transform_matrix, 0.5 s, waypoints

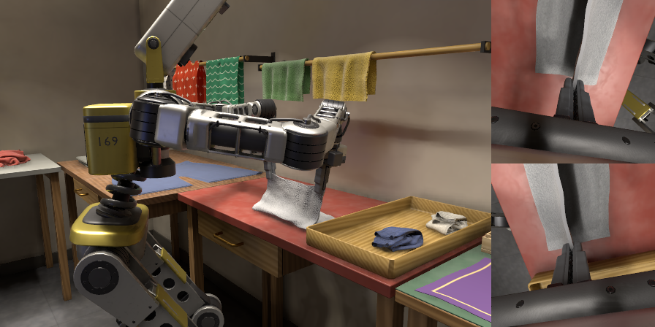R 463 -45 867, -9 15 -98, 90 44 -1, 3. L 370 147 868, 6 -17 -98, -90 -43 2, 3. Base. Camera 105 -1037 1130, 15 97 -18, 99 -16 -2
right matrix: -0.427 0.900 -0.087 0.463 0.888 0.436 0.150 -0.045 0.173 -0.014 -0.985 0.867; gripper: 0.003
left matrix: 0.427 -0.902 0.061 0.370 -0.887 -0.431 -0.166 0.147 0.176 0.017 -0.984 0.868; gripper: 0.003
base: 0.000 0.000 0.000

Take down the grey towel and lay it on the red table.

right matrix: -0.416 0.897 -0.148 0.494 0.893 0.434 0.121 -0.031 0.173 -0.082 -0.982 0.831; gripper: 0.000
left matrix: 0.439 -0.899 0.005 0.401 -0.882 -0.431 -0.192 0.162 0.175 0.080 -0.981 0.832; gripper: 0.002
